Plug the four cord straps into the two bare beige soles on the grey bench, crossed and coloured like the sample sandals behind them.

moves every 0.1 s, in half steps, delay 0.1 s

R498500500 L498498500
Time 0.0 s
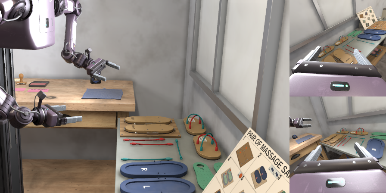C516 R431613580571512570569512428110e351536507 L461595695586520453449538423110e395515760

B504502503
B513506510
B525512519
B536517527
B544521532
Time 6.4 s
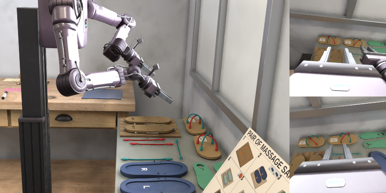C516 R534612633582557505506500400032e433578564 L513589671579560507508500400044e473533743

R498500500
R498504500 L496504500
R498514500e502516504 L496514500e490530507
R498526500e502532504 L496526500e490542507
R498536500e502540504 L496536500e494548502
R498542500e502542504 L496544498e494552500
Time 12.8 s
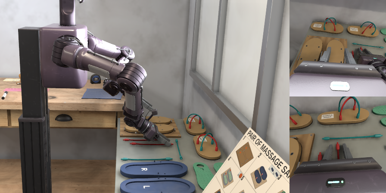C516 R535665633582557504505500400032e489571565 L513634671579560507508500400044e472578744

hold
hold
hold
R498498498500500500468
hold
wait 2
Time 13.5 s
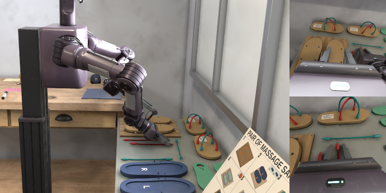C516 R535664633582557504505500400021e488571565 L513634671579560507508500400044e472578744

hold
hold
R496490502500500506500
R496470502499500514500
R498454500499500522500e465524446
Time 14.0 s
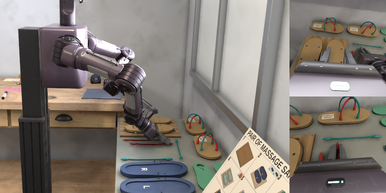C516 R535663633580560504505500400010e488571563 L513634671579560507508500400044e472578744

R498446498500500526500e465530458
R498442496498500528500e475536480 L494500494
R498442496498500530500e492524502 L489504485
R496442496498500532500e513498521 L482508473e513498477
R490448497498500534500e526476528 L478512463e518498469
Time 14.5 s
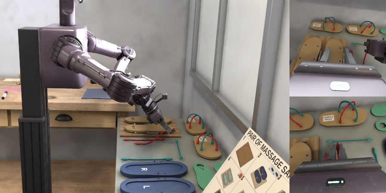C516 R535648632562579504506501400010e480578554 L512634669580560507508500400044e474577742

R486452495496502532500e530460528 L473514458e521502459
R484456495496502532500e528450526 L471514450e521508449
R480462497498500534500e523448523 L467516446
R476468498498500534500e521440519 L466518444e509524447
R472474498498500532500e519434519 L466518444e503532458
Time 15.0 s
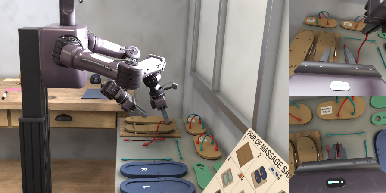C516 R530636631534594502505500400010e487568559 L505639655580560507508501400044e481575727

R470478498498498532500e513438517 L467518446e497536460
R468482498498500532500e511448519 L469518446e495536456
R464488498498500532500e509458521 L473522446e495534450
R470492498498500526500e507468520 L479524445e491536450
R484496499499500514500e505484512 L485530449e485540459
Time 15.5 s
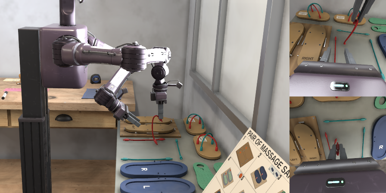C516 R522632630504600500505500400010e490552564 L498645640580560507508501400044e481583713

L493532456e482540467
L500530464e481536477
L502526474e481532485
L505520482e486526493
R498498502 L503514488e488520497
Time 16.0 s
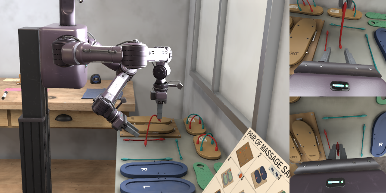C516 R521632629500600500505500400010e490550565 L498653629580560507508501400044e477592703

L500506496e494510502
Le496506504
hold
hold
hold
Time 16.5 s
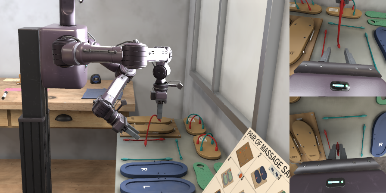C516 R521632630500600500505500400010e490550565 L498655628579560507508500400044e476594702

hold
L498498502
hold
hold
R494498498 L514512497
R490498495e498490496 L528526492498500500500
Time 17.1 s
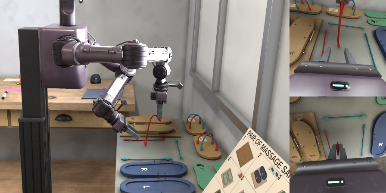C516 R521632629500600500505500400010e490550565 L498655628580560506508500400044e476594702

R490498495e498484496 L530528494
R490496495e498486498 L528520498
R488498495e496486492 L526516502500502500500
R490498495e496486494 L524510504
L514504503
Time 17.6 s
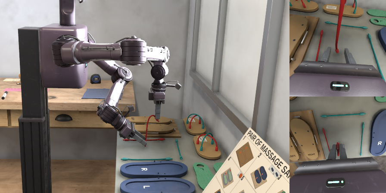C516 R519631627500600500505500400010e489546563 L507661627579561506508500400044e471601704

R496498500
L498498500
hold
hold
hold
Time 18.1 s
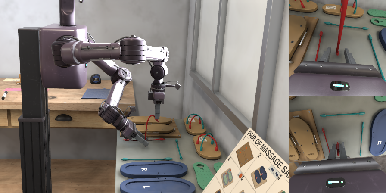C516 R518631627500600500505500400010e489545562 L509662627579561506507500400044e470602705

hold
R496498504
hold
R498498502
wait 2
L498498502500500500460
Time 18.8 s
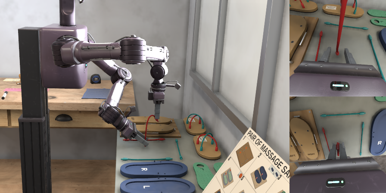C516 R518631627500600500505500400010e489545563 L509662627579561506507500400044e470602705

L498498502500500500460
L498500502500500500460
hold
L498498502500500500460
hold
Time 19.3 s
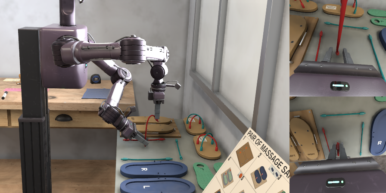C516 R518631627500600500505500400010e489545563 L509662627579561506507500400026e470602705

hold
hold
R500492506502506502500 L496486506498498500500
R505480512508516501500e498484502 L497464516498496500500
R507472524510526501500e496466502 L498446530500496500500
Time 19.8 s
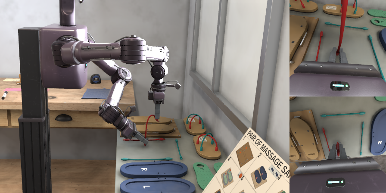C516 R519631628500600501503501400010e489545563 L509661627579561506508500400010e471602706

R510472535512530503500e499466510 L499440544500494500500
R511480545514532505500e503474522 L498446556500494500500
R511490555514534505500e508490526 L498458566500494500500
R512502561512534507500 L499474572500494502500
R510516563512534507500 L499486576500494502500e500474556
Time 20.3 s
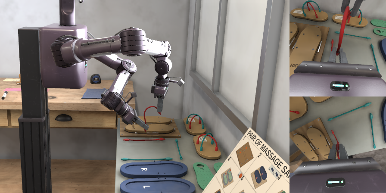C516 R522625638498599513474512404010e489538566 L508647640578561509513499401010e477591717

R510524565514534507500 L499494578500492500500e498472556
R508526564515532509500 L497498578500492500500e492476561
R508526562513532509500 L497500578502494502500e486482563
R508526562513532509500 L497498578500494502500
R506526562513532511500 L497498578500494500500
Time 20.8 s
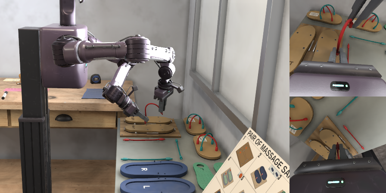C516 R525632655495596526444519419010e493547574 L509645661577563514519500402010e476583733

R506524560513532513500 L497498578500494500500
R508524558513532513500 L497500578500494500500
R505522556513532513500 L495500576500494500500
R504520558513530515500 L497498576502494500500
R502520556511530515500 L497498576502492502500e444500562
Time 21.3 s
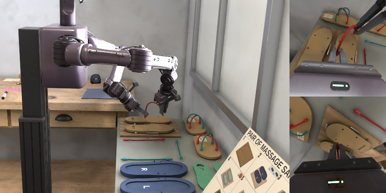C516 R528639672493592539420518443010e495558582 L508645684575563518524499403010e468576751

R498518558511530515500 L497500576500492502500e430514561
R492516561511530517500 L495500576500494500500
R490514561513530519500 L495500574500494500500
R490516561511528519500 L497502572500494500500
R489520551511524515500 L494510565
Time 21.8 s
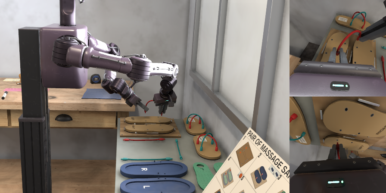C516 R527644689491586551405508470010e495568591 L508645705573564523530500405010e447578768

R490526533509518511500 L495522542500498498500
R495528514504510508500 L497524520500498500500
R500520502 L498518504
R498510500 L496510498
R496504498 L496506496
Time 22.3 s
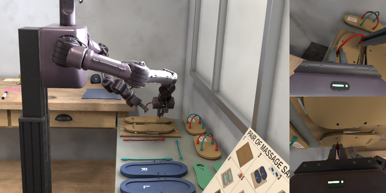C516 R526651698490582557401499484010e493575597 L508650717572565525533500405010e433579773

R496504498 L494504496
L496504496
R498502496500502500500 L498502494
L496502494
R500500498
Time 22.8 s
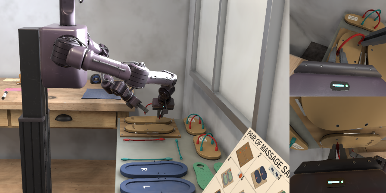C516 R526653698490582557401499485010e493576597 L508652717572564525533500406010e433579773

hold
hold
hold
R498498496
hold
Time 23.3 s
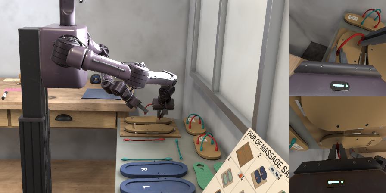C516 R526653698491582557401499485010e492576598 L508652717572565525533500405010e433579773

L496500494
L494500492
hold
hold
hold
R498502496 L498504494504502504500
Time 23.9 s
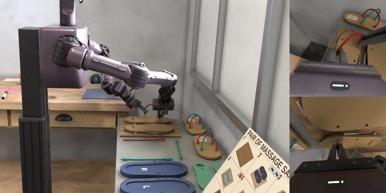C516 R526653698491582557401499485010e492576598 L508652716572564525533500405010e434580772

R498508494502498498500 L500510494504504506500
R500510494 L500512496502502504500
R498510496 L498512498
R496510500 L496512496
R498512500 L494512496
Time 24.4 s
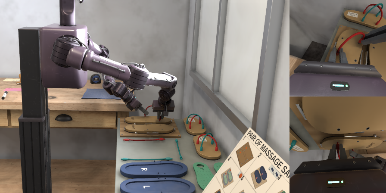C516 R526655698491581557401500484010e492577597 L509655716571566525531503405010e434581772

R498516498 L494516496
R498520496 L494522494
R498524496 L494526494
R498528496 L494528494500502504500
R498524496
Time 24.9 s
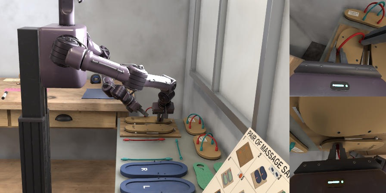C516 R526658698491580559401501484010e492579598 L509658716572565526532503405010e436582771

L494524494
hold
hold
R498514496 L494514494
R496504498 L496506494
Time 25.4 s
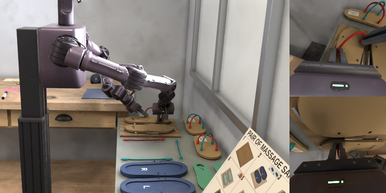C516 R526658698491580560401501484010e491579598 L509658716572565526532503405011e436583771

R496496498e504486504 L496498494
R496490498 L496492494
R498492498 L496494494
R496498498500500500500 L494500494
hold
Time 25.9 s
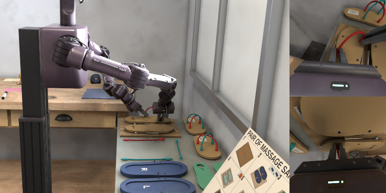C516 R526657698491581557401500484010e492577598 L509658716570566525531503405010e434582771

R496500498 L496500496
hold
hold
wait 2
R498498496
R496498494
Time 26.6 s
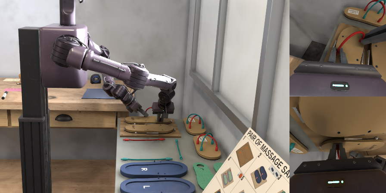C516 R526658698491582557401500484010e492578598 L508658716570567525531503405010e434582771

hold
hold
hold
R498500498500500500534 L496500496500500498522
hold
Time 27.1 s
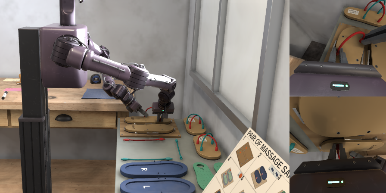C516 R526658697491581557401500484010e492578598 L508658716570566525531503405010e434582771

R498498498
hold
hold
hold
hold
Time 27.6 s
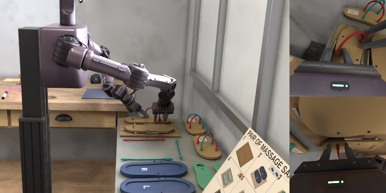C516 R526658697491581557401500484044e492578598 L508658715571566525531503405032e435582771

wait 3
R499486490 L494496498
R501466478 L492492497
R500454466500504502500 L488486493
R497454456498510504500 L483482491
R497464454499520508500 L483480491
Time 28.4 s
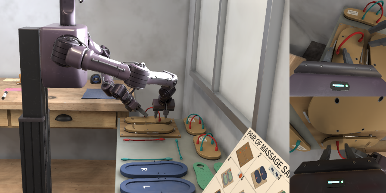C516 R526651692491581557401499487044e493575592 L507656715571566525531503405032e435581771

R493480458497528512500 L483480489
R492492462497532514500 L485480485
R492494464499534514500 L489478479
R490496463499534514500 L492480470
R489496459499534514500 L498486462502502498500
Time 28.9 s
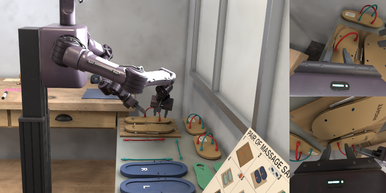C516 R525646681498582557402487516044e491577578 L504651711571566525531503405032e439580770

R491496458499534514500 L501492460502504498500
R492496460499534512500e488504463 L504496462500504498500
R490496463501534512500 L504498462500502498500
R490494463501532514500 L503498460500502498500
R492496460501532514500 L505498458500504498500
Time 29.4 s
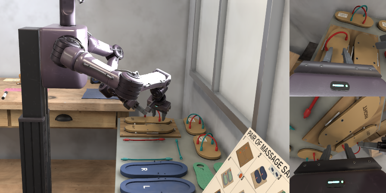C516 R523646671506583556415475547044e486580566 L506649701573565523528502404032e456578761

R492496460503534512500 L505500460500504498500
R490496461503534512500 L506500462
R490496461503534514500 L506498462500502498500
R492496462505534514500 L508498461500504498500
R492496462505534512500 L508500461500504498500
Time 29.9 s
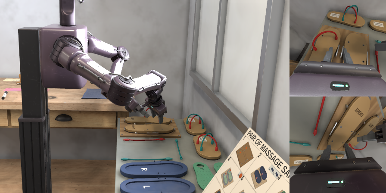C516 R521644660514583554439464570044e480582556 L509649691575563520525502403032e465579753

R490494463505534512500 L508500463500502498500
R490496463505534512500 L510498463500504498500
R492496462505534512500e476494469 L508500463500504498500
R490496463507534514500 L508500463
R492496462507534512500 L508498463500502498500
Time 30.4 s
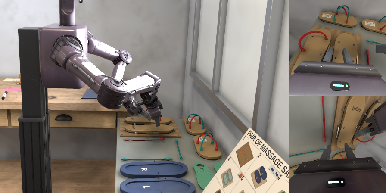C516 R519643649522582552470455584044e472582546 L513650680576562518522502402032e468583746

R492496460507532512500 L508498463500504496500
R490494463509532511500 L510498463
R490496465509534511500 L510500465500504498500e500528476
R490496463509534511500 L508500465500504498500
R490494463511532511500 L510498465500504498500
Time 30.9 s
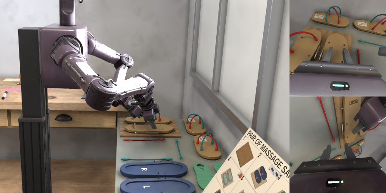C516 R516643638529581550504446584044e464581537 L516650670578561516519501402032e471587739

R492494462511532509500 L510498463
R492496464511534509500 L508500463500504498500
R492496464511534511500 L508502465
R490494463511532511500 L510504465498504496500
R490494463513532509500 L510504467
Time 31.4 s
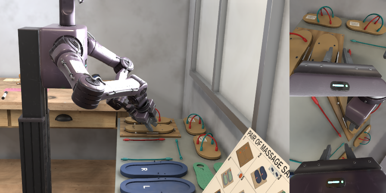C516 R514642628537580548536440572044e454578529 L519651660579559514516501401032e472592732

R490494465513532509500 L508506467500502498500
R492496470510528507500 L506508474500502498500
R495498480508520505500 L503506484500502498500
R493496488506514504500e480506495 L501502492
R495496490506512504500e470530500 L502502494500502500500
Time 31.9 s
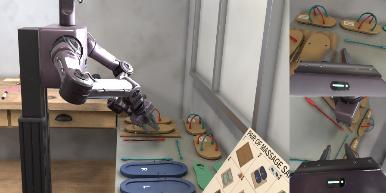C516 R513641619543578546556437554044e445572524 L522653653581558512514501401032e471596726

R495498488506512504500e464542502 L499502492
R495498484504512504500e460548506 L499504490
R493498482506514504500e453556513 L501504490500502498500
R493498480508518503500e445560515 L501504492
R495498476508520505500e443562522 L499506490
